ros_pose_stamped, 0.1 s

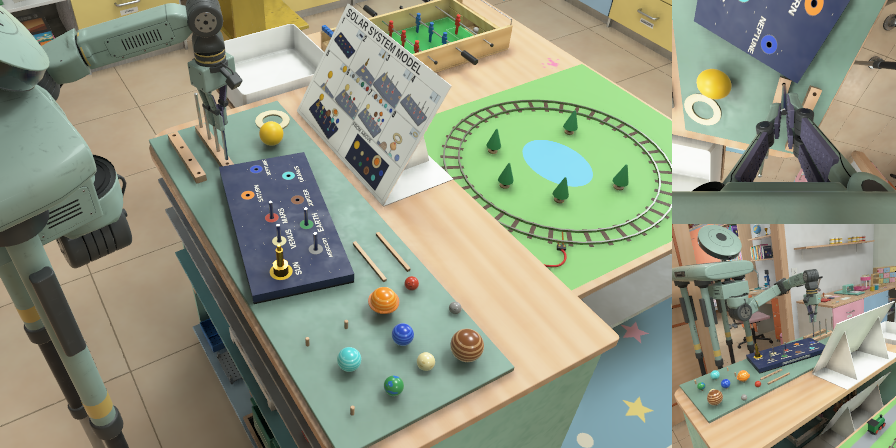R 620 204 152, 0 0 -100, -100 -8 0, 6. Base. Camera -17 -914 1029, 48 55 -69, 75 -66 0
pose: {position: {x: 0.6199, y: 0.2044, z: 0.1516}, orientation: {x: 0.735, y: -0.678, z: 0.000, w: 0.000}}
gripper: {position: 0.0064}
base: {forward: 0.0000, left: 0.0000, turn_left: 0.000}

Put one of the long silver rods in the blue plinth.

pose: {position: {x: 0.6146, y: 0.1878, z: 0.1756}, orientation: {x: 0.735, y: -0.678, z: 0.000, w: 0.000}}
gripper: {position: 0.0000}
